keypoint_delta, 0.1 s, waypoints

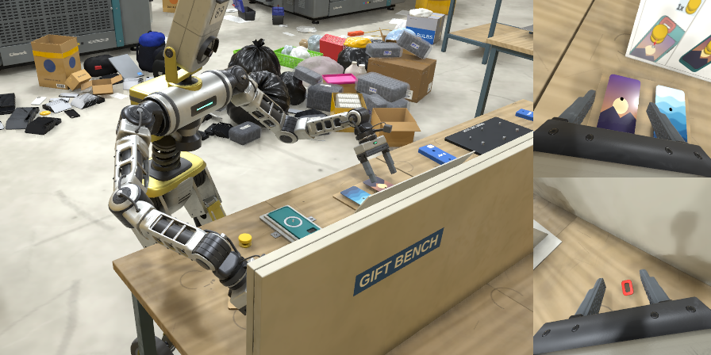R 47 829 848, 68 73 -7, -10 0 -99, 60. L 409 871 1538, 41 76 -50, -77 -1 -64, 90. Base. Camera 929, 1 50 86, 100 -2 0

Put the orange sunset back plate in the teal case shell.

R501500501499500500498500500 L503516496500499498500500498 B499500500
